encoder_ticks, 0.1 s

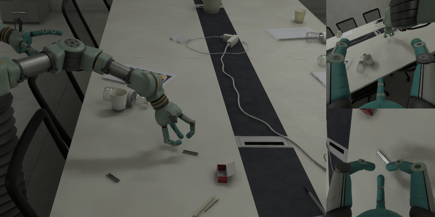R joints 90 -10 108 75 78 46 -21, 620 -515 48, 29 -46 -84, -44 71 -55, 28, tips 0 -22 133, 19 11 132, -19 11 132. L joints 53 34 -39 141 -145 74 -68, 435 -9 281, 45 -85 -27, -81 -52 26, 142, tips 0 82 147, 71 -41 147, -71 -41 147. Torso joints 264. Camera -410 -1383 890, 64 60 -47, 69 -72 2
3072,1932,3277,2901,2940,2574,1809,28,0,-22,133,19,11,132,-19,11,132,2652,2435,1600,3651,400,2890,1271,142,0,82,147,71,-41,147,-71,-41,147,264

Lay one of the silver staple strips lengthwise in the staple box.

3040,1970,3286,2849,2970,2554,1790,28,0,-22,133,19,11,133,-19,11,133,2652,2435,1600,3651,400,2890,1271,142,0,82,147,71,-41,147,-71,-41,147,264
